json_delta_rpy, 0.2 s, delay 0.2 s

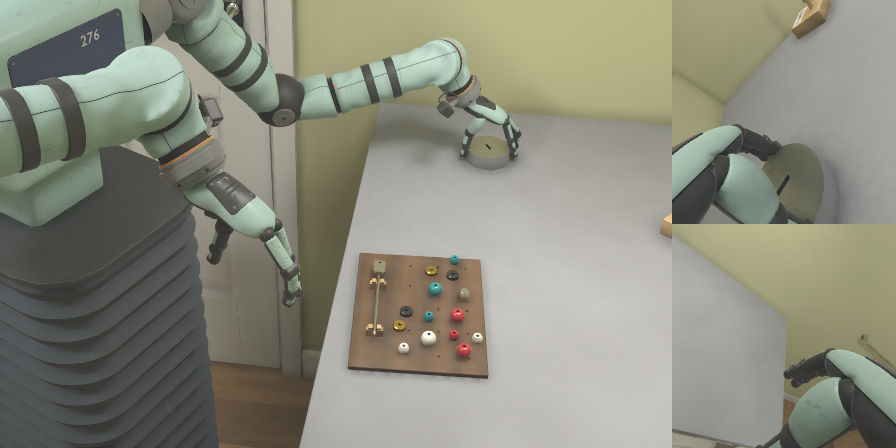R 483 -145 308, 0 0 -100, 100 0 0, 81, tips 13 -10 103, 18 89 104, 3 90 105. L 404 642 18, 1 0 -100, -81 -58 -1, 77, tips 13 5 104, 19 -88 105, 4 -83 105. Base. Camera 923 -671 875, -44 67 -60, 84 55 0

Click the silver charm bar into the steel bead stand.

{"right": {"position": {"x": 0.3, "y": 0.2, "z": -0.1}}, "left": {"position": {"x": 0.4, "y": 0.2, "z": 0.9}, "grip": 0.81, "thumb": {"thumb_x": -2.2, "thumb_y": 16.2, "thumb_z": -1.4}, "index": {"index_x": 1.4, "index_y": -8.4, "index_z": -2.1}, "middle": {"middle_x": 0.1, "middle_y": -5.7, "middle_z": 0.0}}}
